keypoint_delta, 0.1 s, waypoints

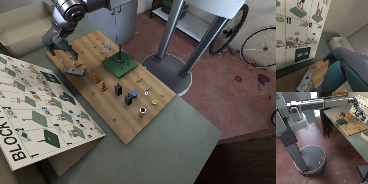R -263 402 385, 8 100 2, -98 7 21, 52, tips 15 -1 122, 16 95 121, 6 36 87, -9 31 78, -18 32 70. Base. Camera 1325, 9 86 50, 99 -11 0

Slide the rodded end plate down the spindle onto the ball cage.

R500516501496500502505499500t500500500i500499500m501500499r500500500l500500500
